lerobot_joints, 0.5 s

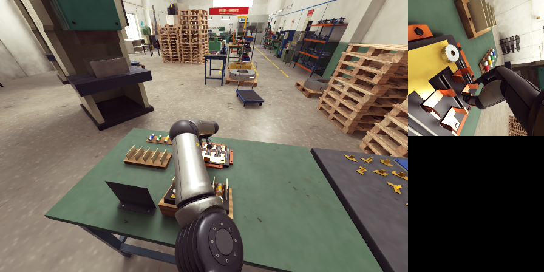R joints 120 58 -69 65 98 -63 -140, 223 -711 889, 0 -34 -94, 100 1 0, 14, tips 14 20 104, 13 54 106, 6 38 53, -9 36 47. Torso joints 771. Base. Head -80 38. Camera 65 -88 1457, 14 -78 -62, -98 -17 0
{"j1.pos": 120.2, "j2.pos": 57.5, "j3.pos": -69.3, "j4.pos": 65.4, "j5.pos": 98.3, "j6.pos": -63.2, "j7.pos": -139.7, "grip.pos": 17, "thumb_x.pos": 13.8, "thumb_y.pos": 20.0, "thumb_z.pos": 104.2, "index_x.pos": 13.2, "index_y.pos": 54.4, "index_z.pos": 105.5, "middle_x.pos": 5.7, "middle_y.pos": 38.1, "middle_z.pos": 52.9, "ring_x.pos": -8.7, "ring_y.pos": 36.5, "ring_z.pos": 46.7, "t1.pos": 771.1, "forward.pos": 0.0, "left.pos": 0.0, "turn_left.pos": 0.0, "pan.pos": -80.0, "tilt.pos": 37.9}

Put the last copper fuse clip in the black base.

{"j1.pos": 120.5, "j2.pos": 57.5, "j3.pos": -69.8, "j4.pos": 65.6, "j5.pos": 98.3, "j6.pos": -63.5, "j7.pos": -139.6, "grip.pos": 24, "thumb_x.pos": 14.1, "thumb_y.pos": 15.5, "thumb_z.pos": 104.4, "index_x.pos": 13.7, "index_y.pos": 58.5, "index_z.pos": 105.6, "middle_x.pos": 5.7, "middle_y.pos": 37.7, "middle_z.pos": 53.2, "ring_x.pos": -8.7, "ring_y.pos": 36.6, "ring_z.pos": 46.8, "t1.pos": 771.1, "forward.pos": 0.1, "left.pos": 0.1, "turn_left.pos": 0.0, "pan.pos": -80.0, "tilt.pos": 37.9}
